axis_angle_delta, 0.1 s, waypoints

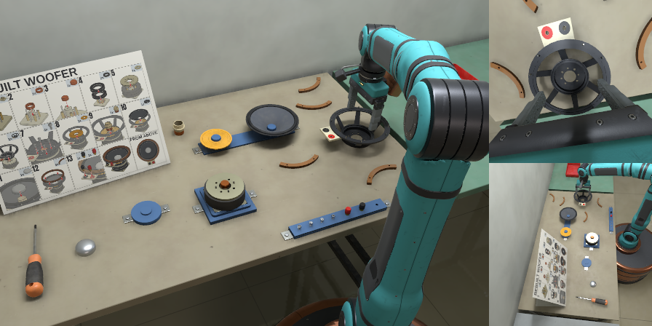R 568 -161 82, 0 0 -100, 99 14 0, 100. Camera -450 467 901, 72 -21 -66, -25 -97 3

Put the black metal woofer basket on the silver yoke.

position: 0.0 0.1 -0.8
